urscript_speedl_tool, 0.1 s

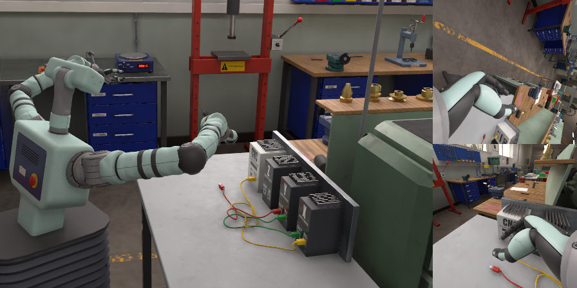R 56 700 1834, -27 72 64, 94 4 35, 14, tips 13 20 104, 13 57 106, 5 37 62. L -407 572 2316, 98 -17 -1, -16 -90 -41, 13, tips 13 -21 104, 13 -58 105, 5 -36 62. Base. Camera 914, 1 36 93, 100 -4 0

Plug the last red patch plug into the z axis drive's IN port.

speedl(in_tool([0.005, -0.004, -0.006, -0.01, -0.05, -0.09]), a=5) # right
rq_move(211) # right
set_thumb([0.000, 0.000, 0.000]) # right
set_index([0.000, 0.000, 0.000]) # right
set_middle([0.000, 0.000, 0.000]) # right
speedl(in_tool([0.000, 0.000, 0.000, 0.00, 0.00, 0.00]), a=5) # left
rq_move(213) # left
set_thumb([0.000, 0.000, 0.000]) # left
set_index([0.000, 0.000, 0.000]) # left
set_middle([0.000, 0.000, 0.000]) # left
set_base([0.000, 0.000, 0.00])
